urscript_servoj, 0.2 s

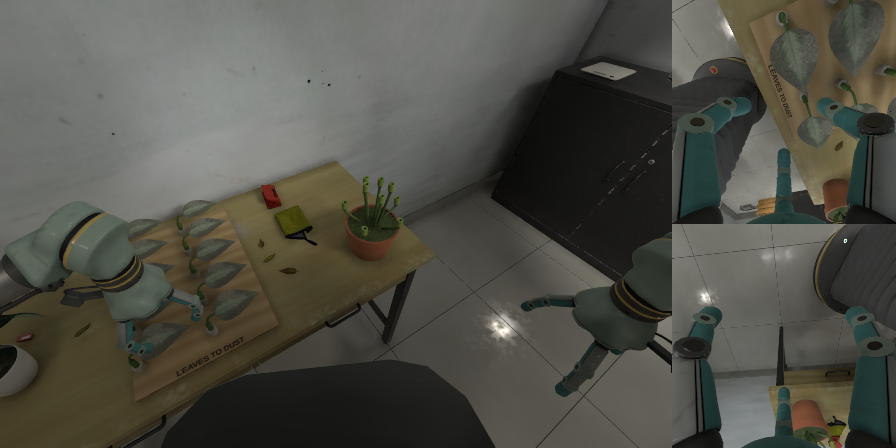R joints 80 98 -94 137 -128 95 111, 257 -434 197, -1 1 -100, 16 99 1, 142, tips 0 -82 147, 71 41 147, -71 41 147. L joints 53 59 -56 129 -149 128 54, 376 282 192, -1 0 -100, 81 59 0, 83, tips 0 50 147, 43 -25 147, -43 -25 147. Torso joints 398. Base. Head -6 46. Camera 113 -14 702, 68 -7 -73, -10 -100 0
servoj([1.3954, 1.7073, -1.6419, 2.3876, -2.2330, 1.6539, 1.9329]) # right
rq_move(0) # right
set_thumb([0.000, -0.082, 0.147]) # right
set_index([0.071, 0.041, 0.147]) # right
set_middle([-0.071, 0.041, 0.147]) # right
servoj([0.9277, 1.0279, -0.9805, 2.2534, -2.6034, 2.2286, 0.9372]) # left
rq_move(105) # left
set_thumb([0.000, 0.050, 0.147]) # left
set_index([0.043, -0.025, 0.147]) # left
set_middle([-0.043, -0.025, 0.147]) # left
set_torso([0.398])
set_base([0.000, 0.000, 0.0000])
set_head([-0.0987, 0.8058])

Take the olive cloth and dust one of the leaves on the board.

servoj([1.3984, 1.7161, -1.6367, 2.4147, -2.2419, 1.6646, 1.9475]) # right
servoj([0.9123, 1.0475, -0.9656, 2.2697, -2.5942, 2.2160, 0.9412]) # left
rq_move(104) # left
set_base([0.018, -0.016, -0.0335])
